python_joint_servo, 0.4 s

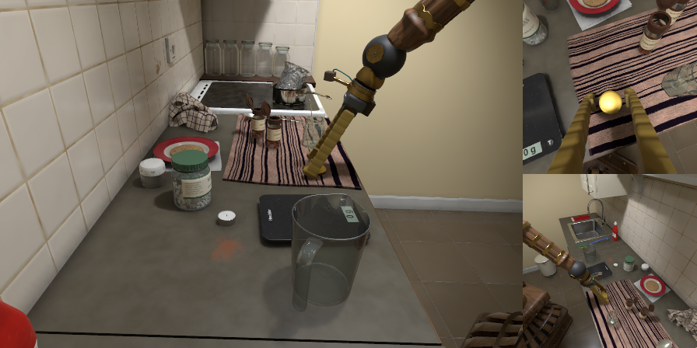R joints -16 17 123 22 18 144, 751 248 29, 35 22 -91, 54 -84 0, 78. Camera 256 948 442, 62 -62 -47, -70 -72 3
arm.servo_j([-0.280, 0.297, 2.138, 0.378, 0.317, 2.515])
arm.gripper.move(0.078)

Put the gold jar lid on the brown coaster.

arm.servo_j([-0.278, 0.297, 2.138, 0.389, 0.319, 2.495])
arm.gripper.move(0.055)
